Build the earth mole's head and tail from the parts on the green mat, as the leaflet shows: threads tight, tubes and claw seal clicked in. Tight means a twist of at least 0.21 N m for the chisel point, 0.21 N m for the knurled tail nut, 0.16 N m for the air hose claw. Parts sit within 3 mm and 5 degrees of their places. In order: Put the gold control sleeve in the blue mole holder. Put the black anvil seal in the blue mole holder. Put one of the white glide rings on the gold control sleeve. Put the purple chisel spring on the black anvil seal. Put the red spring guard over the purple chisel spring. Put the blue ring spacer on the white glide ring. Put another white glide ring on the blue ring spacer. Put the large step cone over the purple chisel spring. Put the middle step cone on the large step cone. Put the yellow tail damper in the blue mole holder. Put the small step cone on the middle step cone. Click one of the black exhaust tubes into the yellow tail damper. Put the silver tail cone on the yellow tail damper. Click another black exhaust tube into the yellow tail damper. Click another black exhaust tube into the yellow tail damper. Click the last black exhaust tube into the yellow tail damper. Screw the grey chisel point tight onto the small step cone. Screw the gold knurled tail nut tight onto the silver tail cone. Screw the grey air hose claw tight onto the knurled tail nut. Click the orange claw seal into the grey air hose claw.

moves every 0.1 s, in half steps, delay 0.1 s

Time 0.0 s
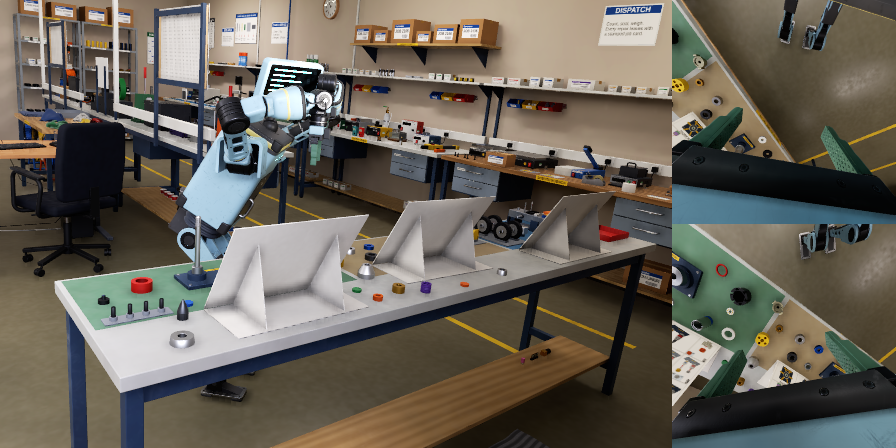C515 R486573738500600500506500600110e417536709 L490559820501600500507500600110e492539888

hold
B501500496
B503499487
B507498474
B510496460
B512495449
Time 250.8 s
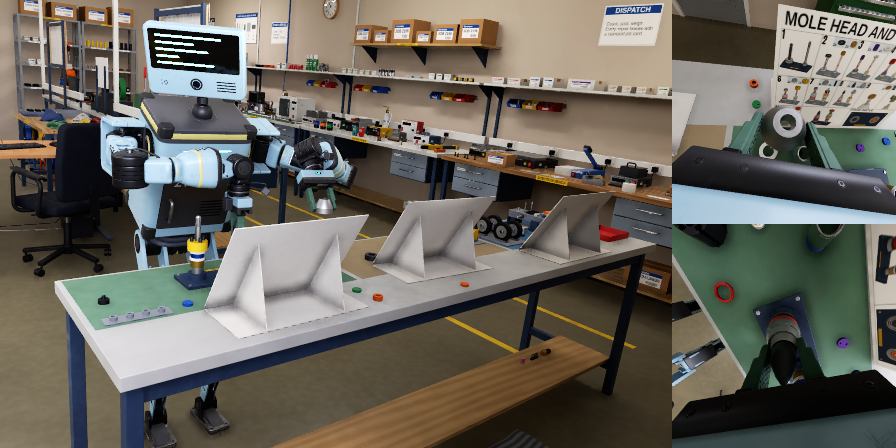C515 R433624659500600500545500411034e365572622 L499598661532573440412500453057e512585759

R501500497500610500500e500498500
R501500497500610500500
R501500497500610500500
R501500497500610500500
R501500497499612498500
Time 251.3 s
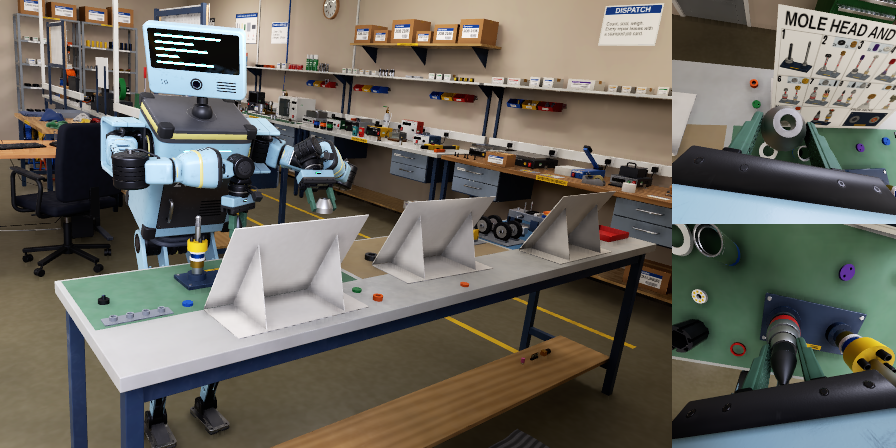C515 R433624659499600500446500416034e365573622 L499598661532573440412500453057e512585759

R501500497499610498500e499498498
R500502496500608500500
R500502496500610500500
R500502496500612500500
R498502497500600500500
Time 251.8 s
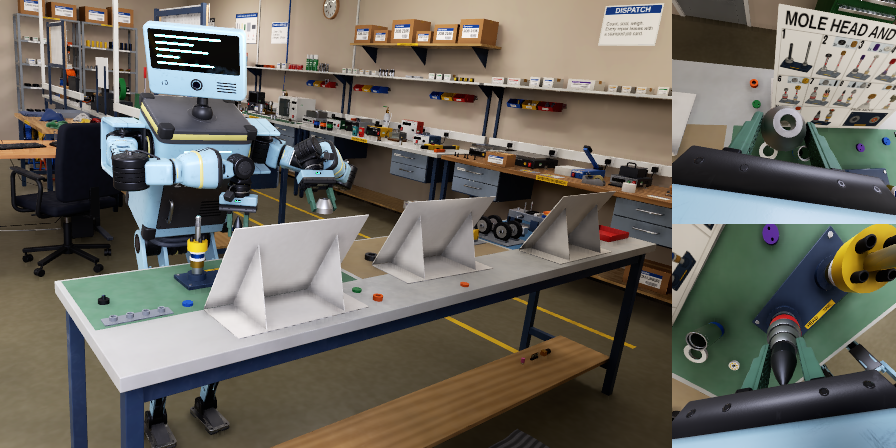C515 R433624659500600500400500505034e365573622 L499598662532573440412500453057e512585758

R498502497500564500500
hold
R498502497498504501500
hold
hold
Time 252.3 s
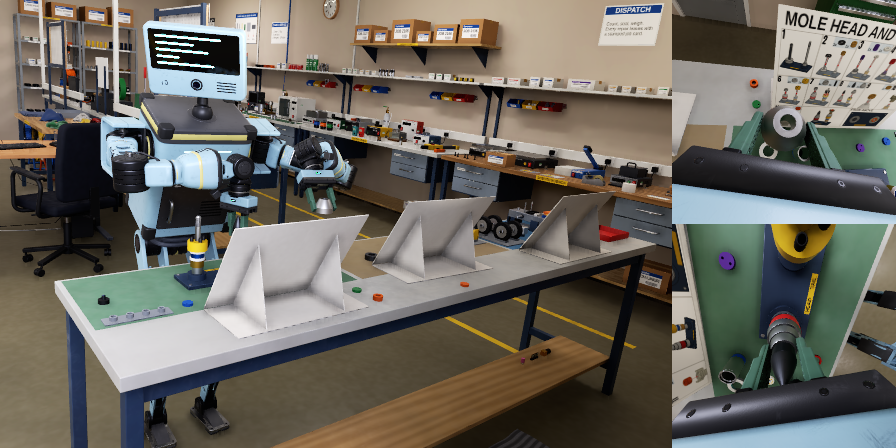C515 R433624659500600500414500551034e365574622 L499598661532573440412500453057e512585758

R498502497500498500510
hold
hold
hold
hold
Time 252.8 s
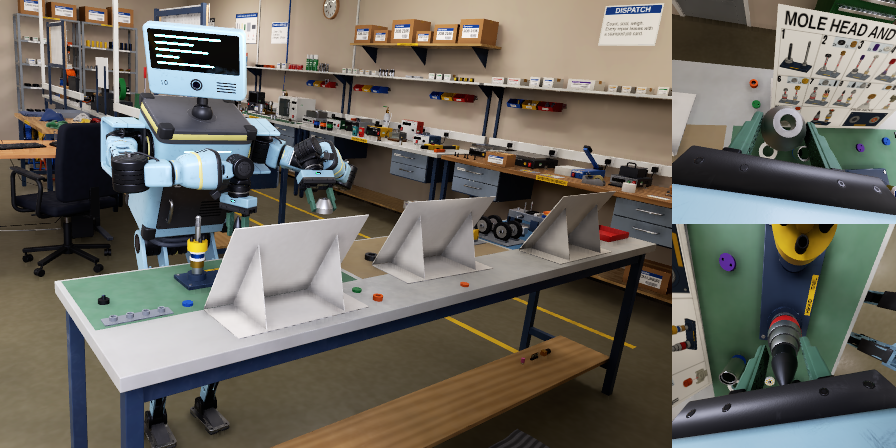C515 R433624658500600500414500551044e365574622 L499598661532573440412500453057e512585758

R500498500498500501492
hold
hold
hold
hold
R500496500500454500500
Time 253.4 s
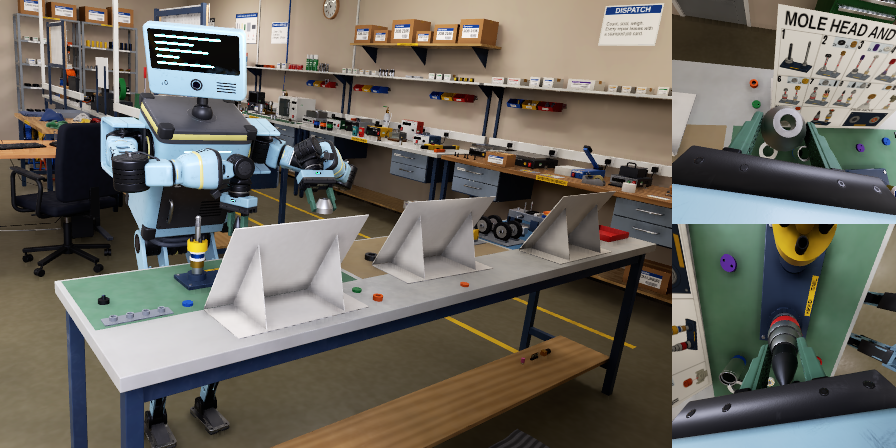C515 R433624658499600500414500551036e365574622 L499598661532573440412500453057e512585758

R500490500500408500500
R500486500500392500500
R498486501500390500500
R498488501500390500500e500484500
R500488500500390500500
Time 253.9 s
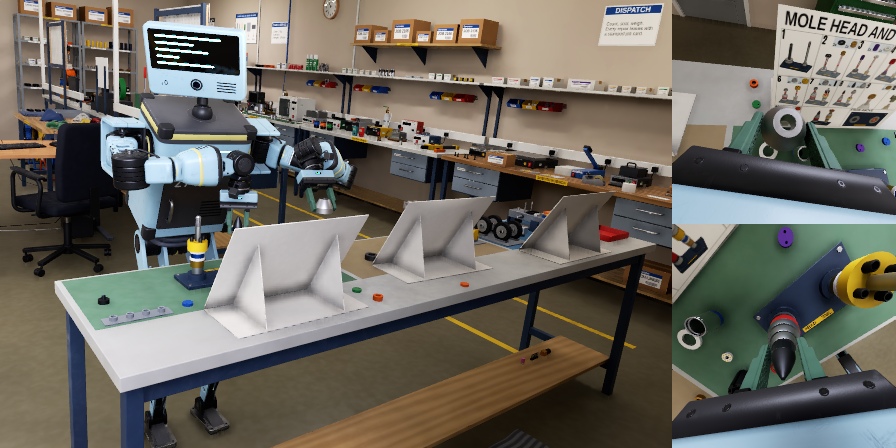C515 R433621658500600500409500458036e365571622 L499598661532573440412500453057e512585758

R500492500500390500500
R500498500500390500500
R500500500499390498500
R500500500499390498500
R500500500498390501500
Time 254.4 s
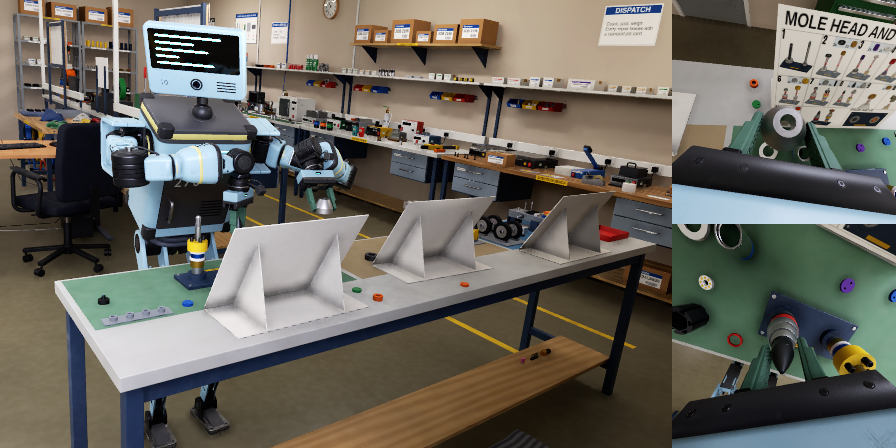C515 R433620658500600500480500402036e365571622 L499598661532573440412500453057e512585759

R500500500498388501500
R501500502500388500500
R498500501500390500500
R498500501500392500500
R500500500498390501500
